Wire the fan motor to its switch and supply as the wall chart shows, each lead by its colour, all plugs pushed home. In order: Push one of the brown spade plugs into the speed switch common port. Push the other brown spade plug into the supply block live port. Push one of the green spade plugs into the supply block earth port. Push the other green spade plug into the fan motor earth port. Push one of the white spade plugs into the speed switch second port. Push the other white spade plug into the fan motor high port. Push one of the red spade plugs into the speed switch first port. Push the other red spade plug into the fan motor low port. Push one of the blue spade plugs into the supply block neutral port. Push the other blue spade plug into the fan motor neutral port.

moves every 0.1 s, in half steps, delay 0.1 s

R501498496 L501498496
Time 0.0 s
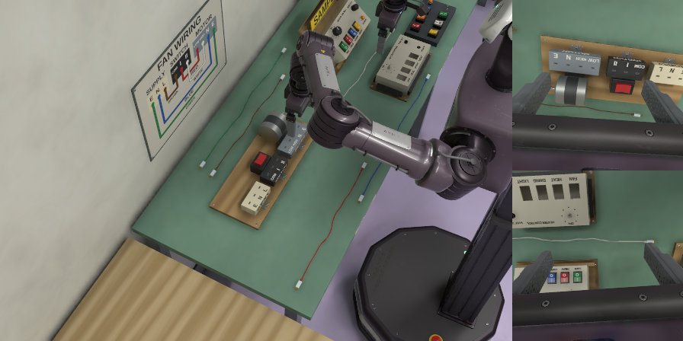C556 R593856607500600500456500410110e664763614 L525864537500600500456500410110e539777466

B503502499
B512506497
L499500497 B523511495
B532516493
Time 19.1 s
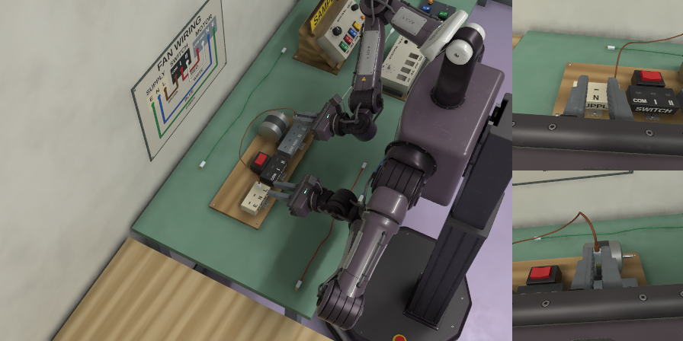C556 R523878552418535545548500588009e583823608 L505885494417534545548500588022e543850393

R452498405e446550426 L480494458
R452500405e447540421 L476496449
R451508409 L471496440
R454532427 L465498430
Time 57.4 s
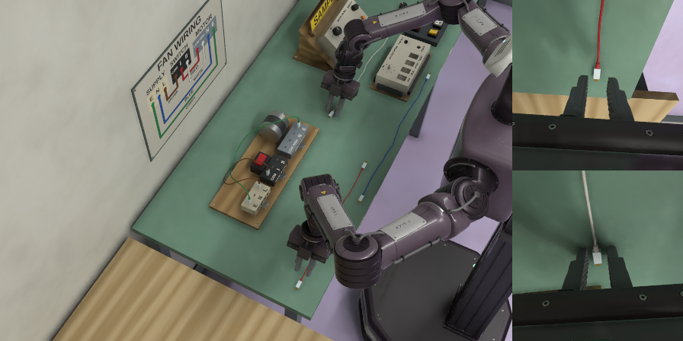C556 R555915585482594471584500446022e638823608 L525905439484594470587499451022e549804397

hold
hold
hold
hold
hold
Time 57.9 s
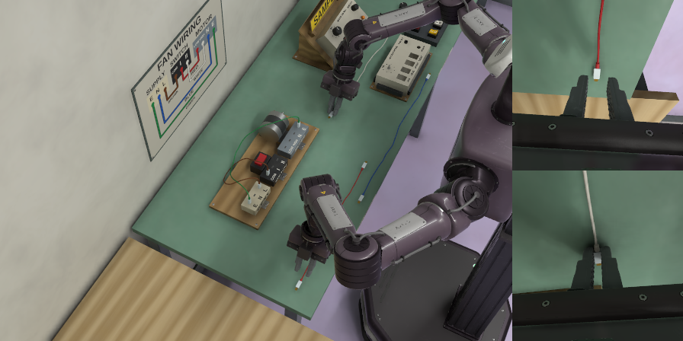C556 R555915584482594471584500446009e637823608 L525905439484594470587499451022e549804397

R499484496
R497462491503498505500
R495438482510490520500
R498428472516480536500
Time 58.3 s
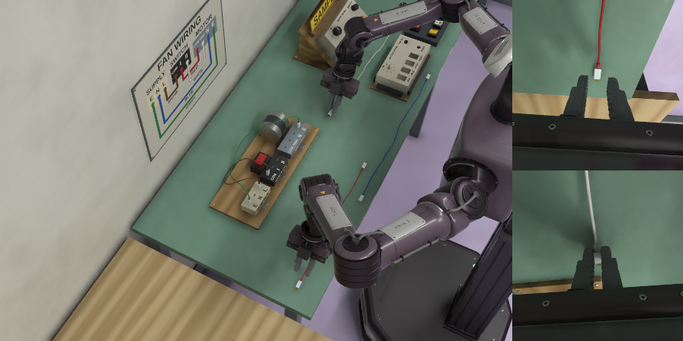C556 R554910583479594473585504448009e638821608 L525905439484594470587499451022e549804397

R497434463520470548500e565482519
R491448455524464551500
R486464452527460548500
R482476452530458543500
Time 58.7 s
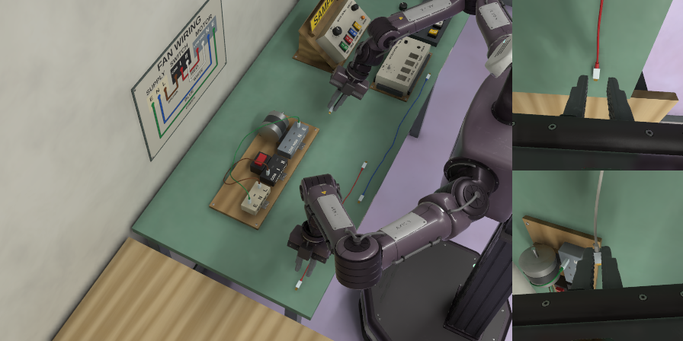C556 R552897574452585480586542473009e652818612 L526904439484594470587500452022e549804397

R477482453534456538500
R475486452540458534500
R475488454550466528500
R474492456559474527500e446498491
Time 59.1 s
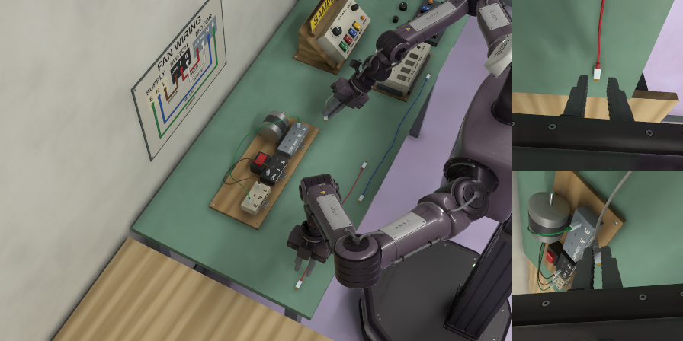C556 R546893564436575485573566516009e654819612 L525905439484594470587499452022e549804397

R472494456561480526500e432502483
R470496455561486527500e423506478
R467498452561490527500e410510467
R466498449561492527500e396504450
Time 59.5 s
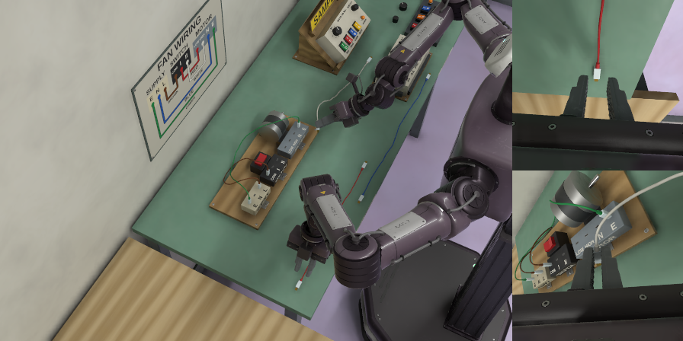C556 R539892554422563508555562556009e640819609 L525905439484594470587499452022e549803398

R464500442559496525500e381502431
R462500435557502520500e377514413
R461500425554504509500e404558411
R460500420553504498500
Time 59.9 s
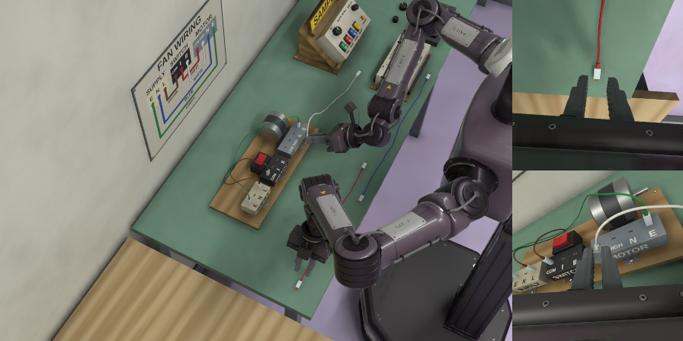C556 R530893540414541529546538580009e615821595 L525905439484594470587499451022e549804398

R457508436552502489500
R449514457547498485500
R442516492529498488500
R441514521512498495500
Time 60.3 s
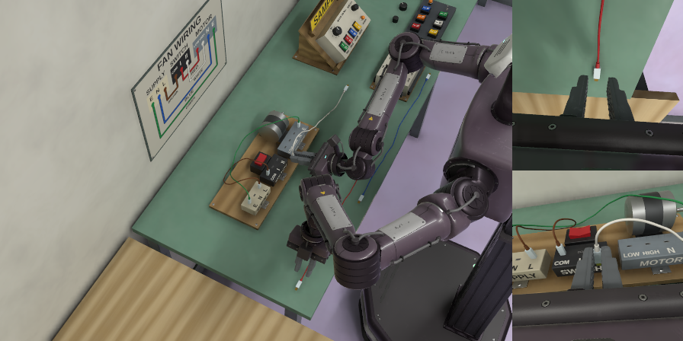C556 R519895527417535544548503588009e603837576 L525905439484594470587500451022e549803398

R453508529
R473502521
R489500509
hold
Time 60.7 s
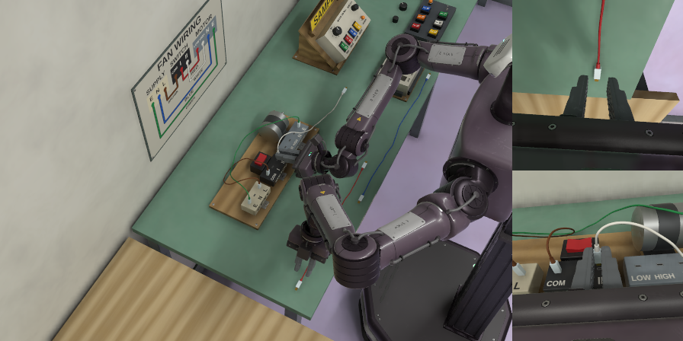C556 R510897533417535545548500588009e600835572 L525905439484594470587499451022e549803398

hold
hold
hold
hold
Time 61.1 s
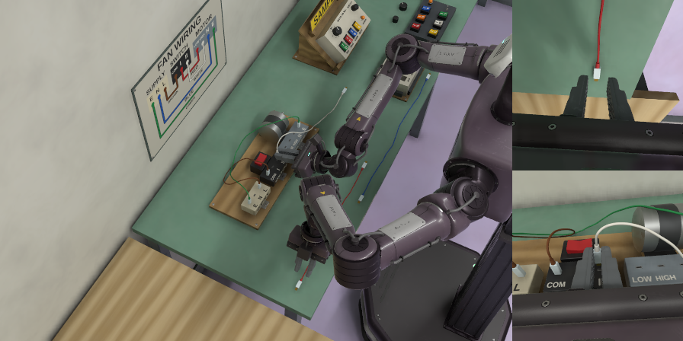C556 R509897532417535545547500588009e600835572 L525905439484594470587499451022e549803398

R504498501
hold
R503498503
hold
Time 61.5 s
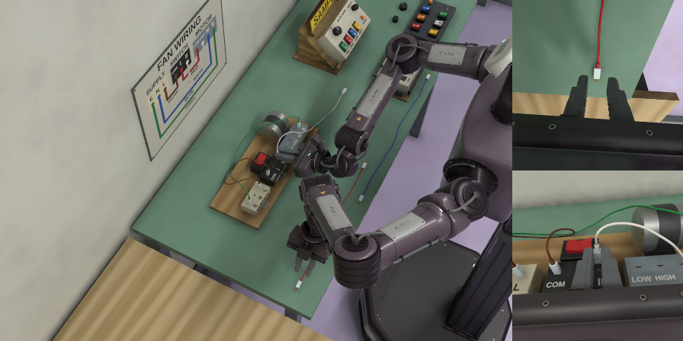C556 R510897533417535545547500588009e600835572 L525905439484594470587499451022e549803398

hold
hold
R502504501500502500500
R502510501
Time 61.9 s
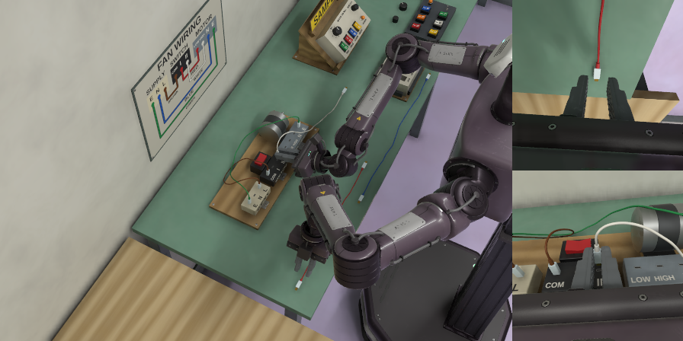C556 R509898533417535545548500588009e600835573 L525905439484594470587499451022e549803398

R503510499
R504508501
R504508501
R504512501501498498500
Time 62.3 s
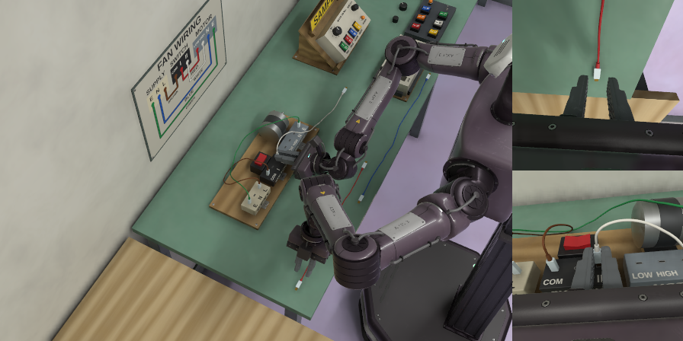C556 R509900533418535545548500588009e599836571 L525905439484594470587499451022e549803398

R502520501501498496500
R504528499502496494500
R504536499501496492500
R504542499497496489500
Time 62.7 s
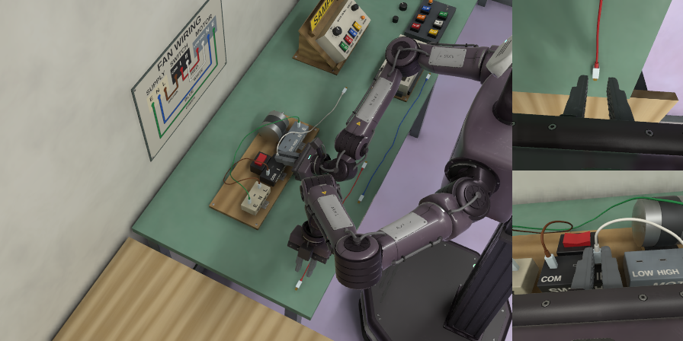C556 R510901533417533545547498588009e599835570 L526904439484594470587500452022e549803398

hold
R504534499
hold
hold
R504522501498500493500
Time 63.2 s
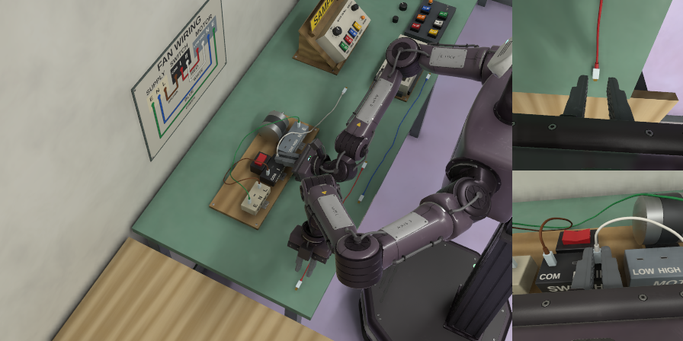C556 R509902533417533545547498588009e598835569 L526905439484594470587500451022e548803398

R504510501497502497500
R503504503497502497500
R501498503496502499500
hold
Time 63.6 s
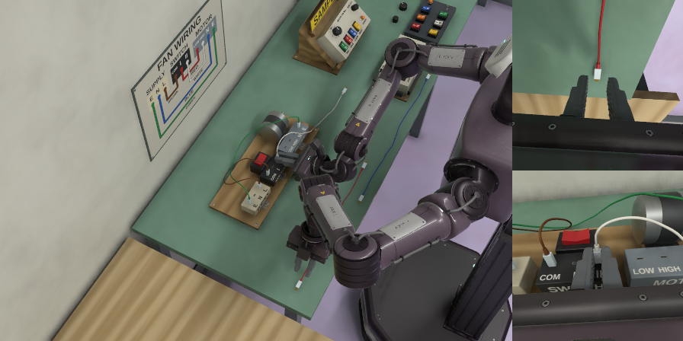C556 R509902533418534546548499588009e599836570 L525905439484594470587499452022e549804398

R502496501
hold
hold
R502496501501500503514
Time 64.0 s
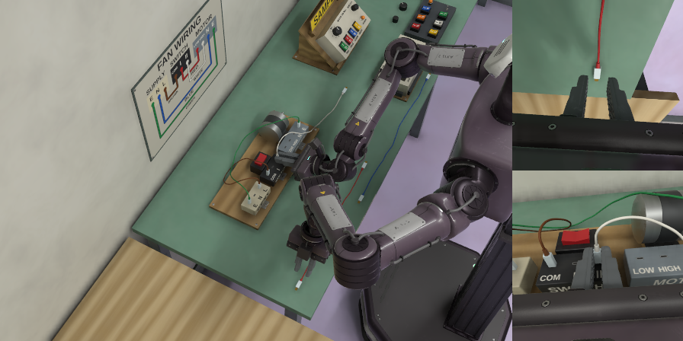C556 R509902533418535546549500587009e599837570 L525905439484594470587499451022e549803398

hold
hold
hold
R504500501
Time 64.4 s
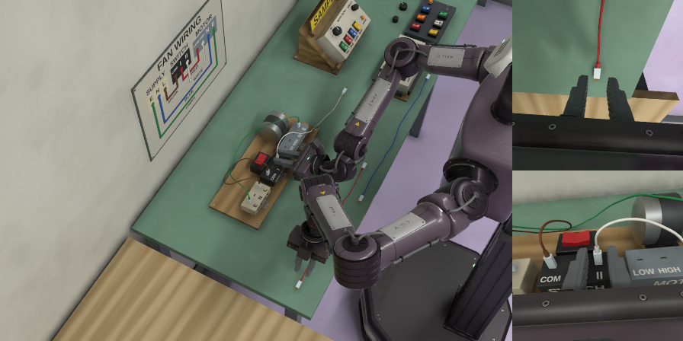C556 R509902533418534546549500587022e599836570 L525905439484594470587499451022e549803398

hold
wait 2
R519496491
R537490482498498499500
R552468474495494494500
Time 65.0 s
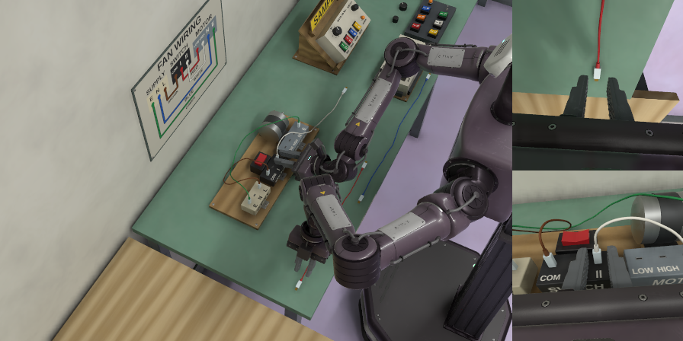C556 R511902532418534546548500587023e599836570 L525905439484594470587499451022e549803398

R558446474495488488500
R552432495491480481500
R541430521489472474500
R536450551491466470500
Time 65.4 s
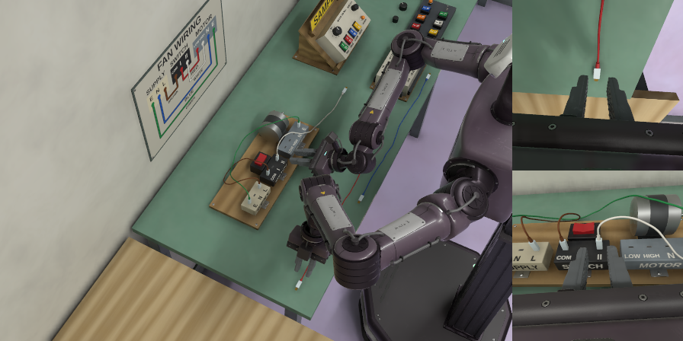C556 R522892528417543536540500592023e607838582 L525905439484594470587499451022e549803398

R538478571491464468500
R541492576494464465500
R542496574496462461500
R540498573498460460500
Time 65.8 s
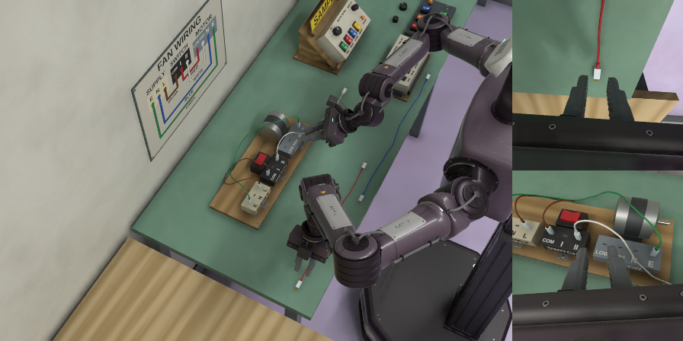C556 R530885541425565511514499599023e626839599 L525905439484594470587499451022e549803398

R540498573501460458500
R540500571505460458500
R538498571509458459500
R539498569511458459500e481444500
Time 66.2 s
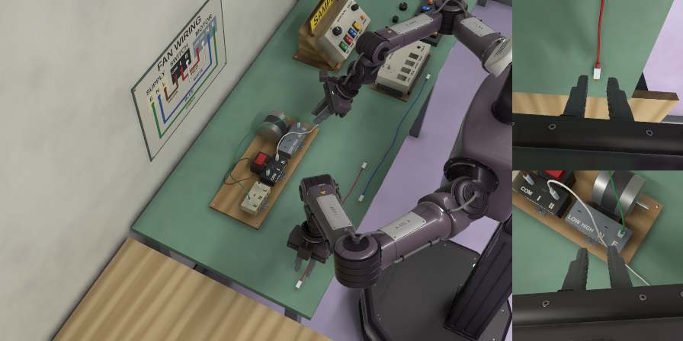C556 R539885557448585492483499599023e635830606 L525905439484594470587499452022e549804398

R540500567513458460500e468422494
R538500565516460463500e464424487
R536498564519464466500e462428480
R538502565522464469500e460430473
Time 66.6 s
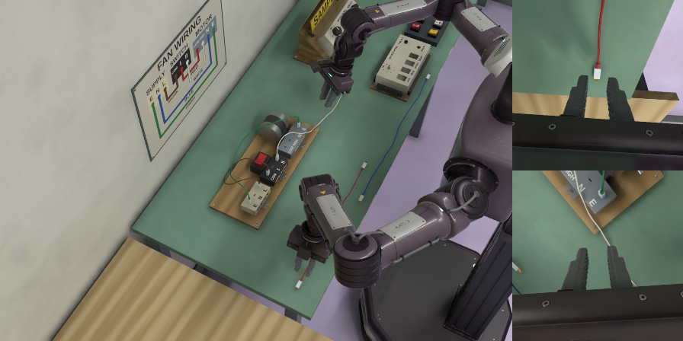C556 R547885572479597489452500588023e630815605 L525905439484594470587499451022e549804397

R540504571524462470500e458432466
R543508576526460470500e461436463
R544516581529460474500e466444462
R544534579529464476500e470456463
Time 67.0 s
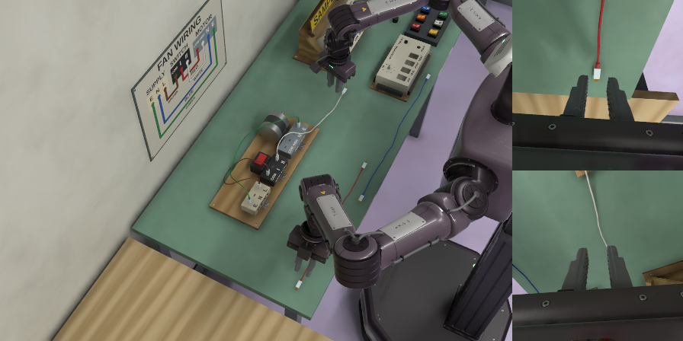C556 R556886588504600504428500570023e623800599 L525905439484594470587499451022e549804397

R541550570527468481500e469484471
R529560549521476488500e471510480
R517564526515484492500
R509550511509492497500
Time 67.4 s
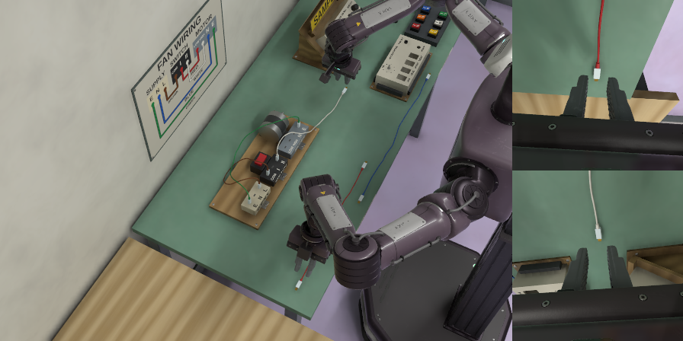C556 R563896603515595526414500551023e618795593 L525905439484594470587499451022e549804397

R505532504
R506514502500500500500
R504504499
hold
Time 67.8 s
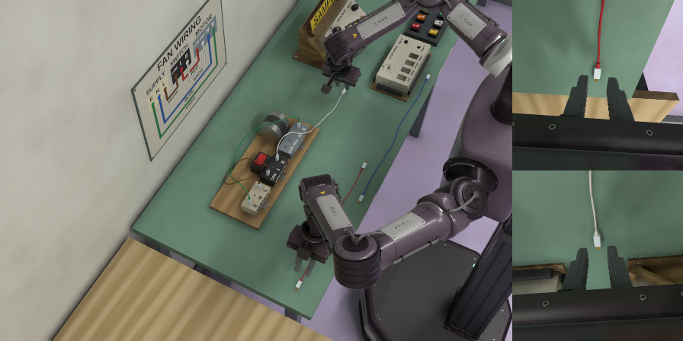C556 R564904604516594530412500547023e615799593 L525905439484594470587499451022e549804397

hold
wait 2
R503508503
R506518508
R507526511
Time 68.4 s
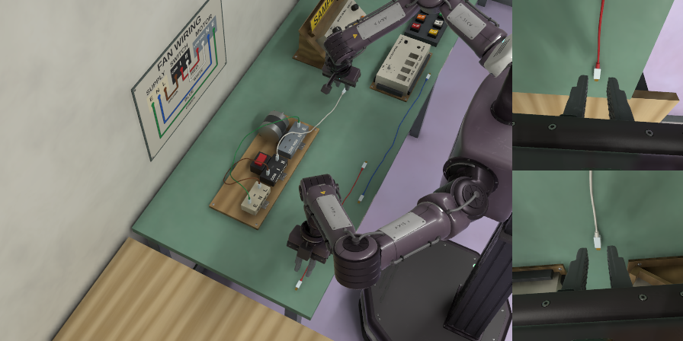C556 R564905604516594530412500547023e615799593 L525905439484594470587499452022e549804397

R507528511500502500500
R508528509
R506524506
R505516506
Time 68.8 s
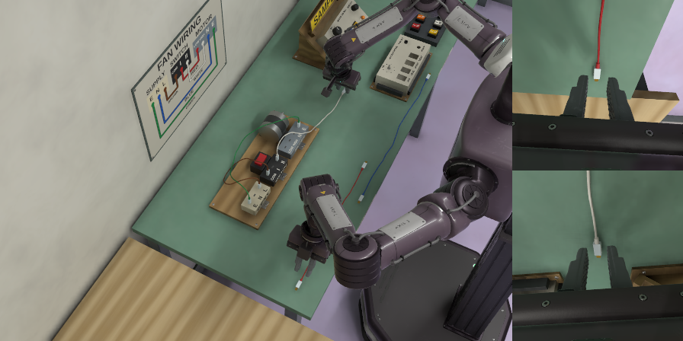C556 R565911607517594530412500548023e614803593 L525905439484594470587499451022e549804397

R505512504
hold
hold
R502498501
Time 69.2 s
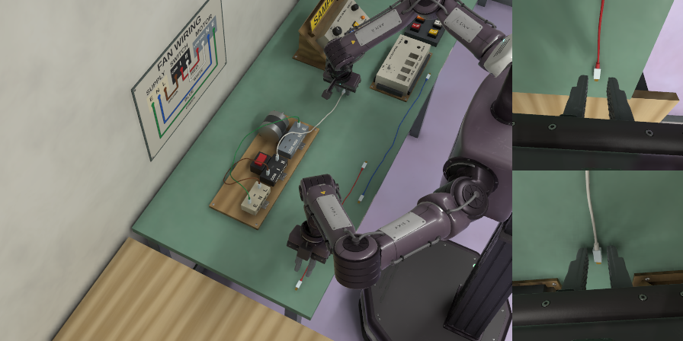C556 R566914607517594530412500548023e614805593 L525905439484594470587499451022e549804397

hold
R502498501499500502497
R502498501500500500496
R504498501500500500500
R504500499
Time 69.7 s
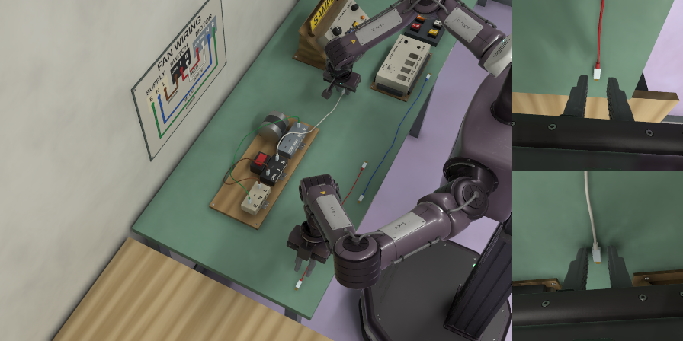C556 R566914607516594530412500548023e614805593 L525905439484594470587499451022e549804397

hold
R502500501500500500497
hold
R503498499500500500497
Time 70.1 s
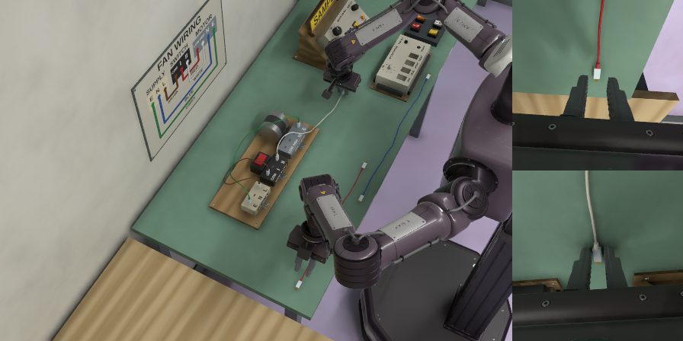C556 R566914607516594530412500548016e614805593 L525905439484594470587499451022e549804397

R503498499
R502498501500500500497
hold
hold
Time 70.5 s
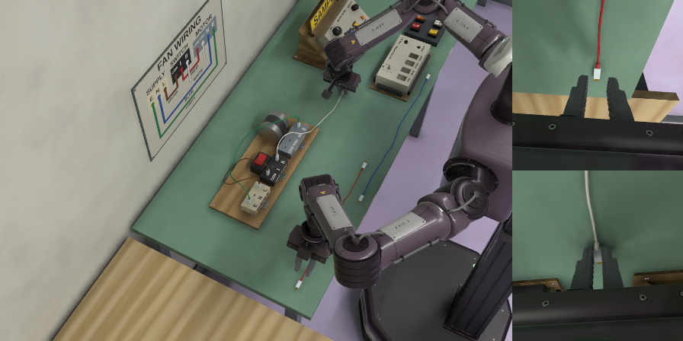C556 R566914607517594530412500548010e614805593 L525905439484594470587499451022e549804397

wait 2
R503502499
R503504499
R503506499
R503510499
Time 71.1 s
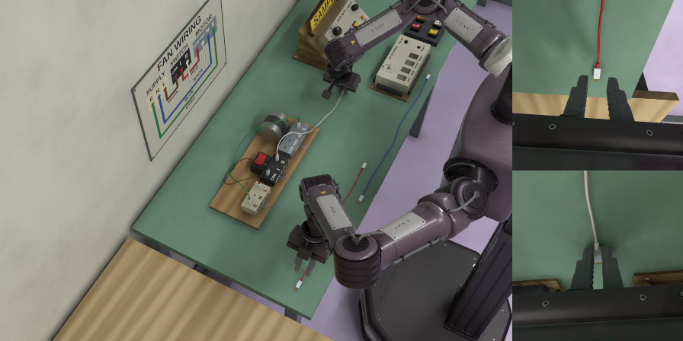C556 R566915607517594530412500548010e614805593 L525905439484594470587499451022e549804397

R504512499
R504512501e499516502
R504514501e501524504
R504516501e503522505
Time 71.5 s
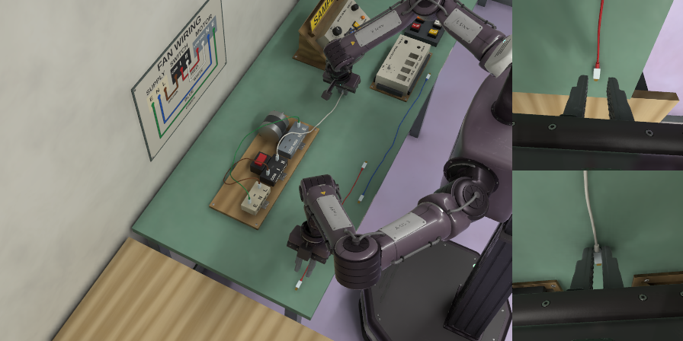C556 R566915607516594530412500548010e614806593 L525905439484594470587500452022e549804398

hold
hold
hold
R504510501500500500495
R504504501500500500495
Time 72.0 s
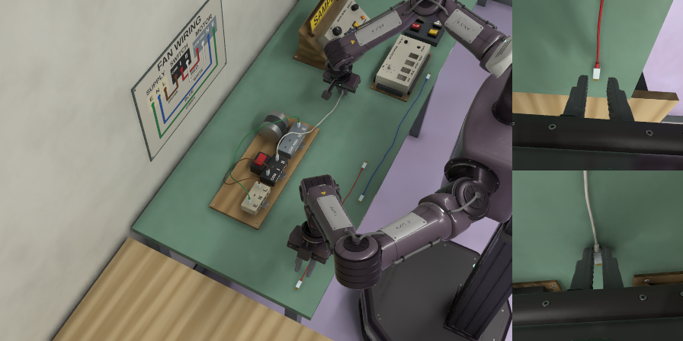C556 R566915607516594530412500548010e614808594 L525905439484594470587500452022e549803398

R504502501497500501495
hold
R504502499500500500500
hold
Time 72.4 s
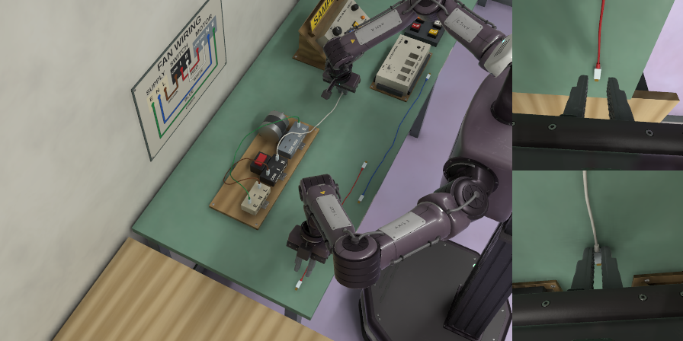C556 R566915607516594530412500548009e615808594 L525905439484594470587499451022e549804398

hold
hold
R501484496
R497462489497502501500
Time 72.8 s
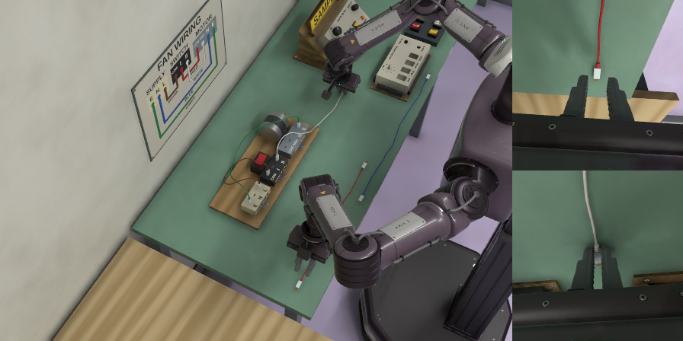C556 R566915607517594530412500548009e615808594 L525905439484594470587499451022e549803397

R488438477489512507500
R482426465479526514500
R478438451471536520500
R474456442467540525500
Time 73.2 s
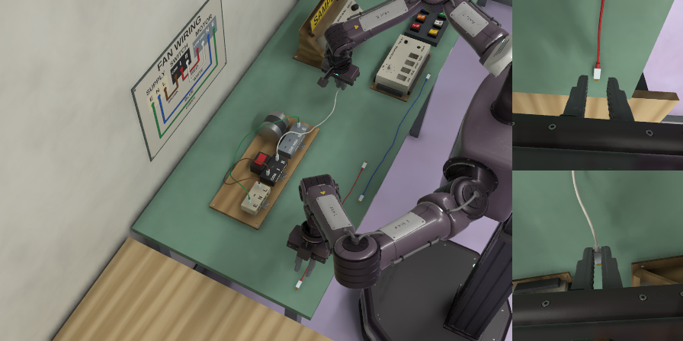C556 R562901601512598517420499560009e619802597 L525905439484594470587499451022e549803397

R474472437467544532500
R472482435470544535500
R474488437473544538500
R475490440477546541500
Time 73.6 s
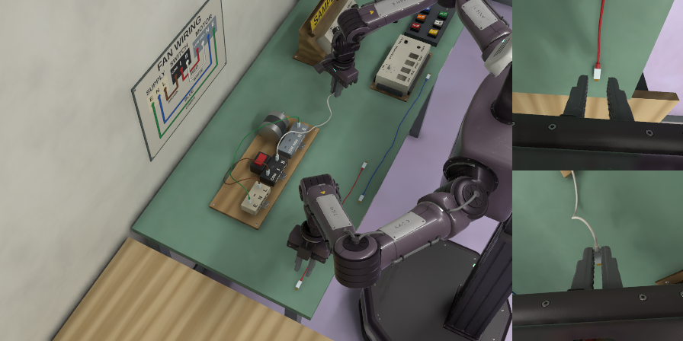C556 R555896587489599494444499583009e631803604 L525905439484594470587499452022e549804397

R477492440479546541500
R477494440482544543500
R477494440488544544500e540530513
R477494440492544546500
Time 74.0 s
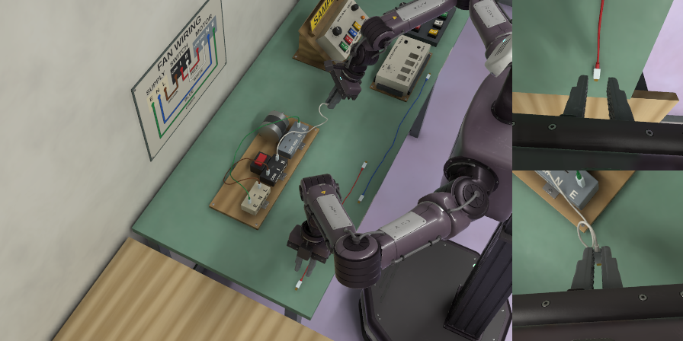C556 R550894574455589490476499597009e645811611 L525905439484594470587499452022e549803397

R474496442494544544500
R474496442499542544500
R474496442503540543500
R472498441506540542500
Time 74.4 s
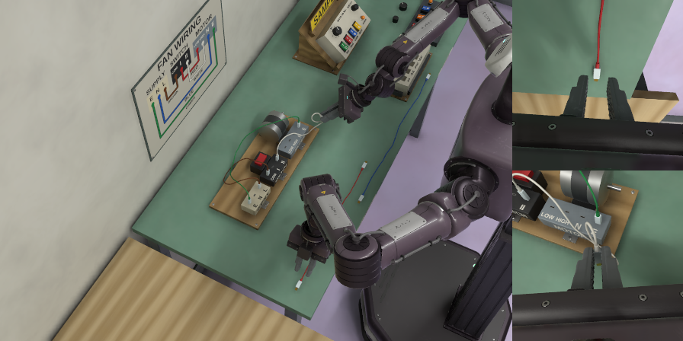C556 R543893561428569507510500600009e645819611 L525905439484594470587499452022e549803398

R470498442509538538500e399534454
R466500443512538535500
R453508458513534531500
R443516476512530527500
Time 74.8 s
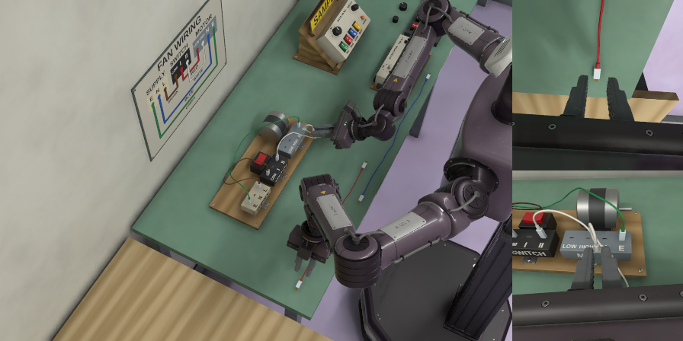C556 R536894548418545534538500592009e625827601 L525905439484594470587499451022e549804398

R438514504507518517500
R442512524502506507500
R457506530
R474502521500498500500
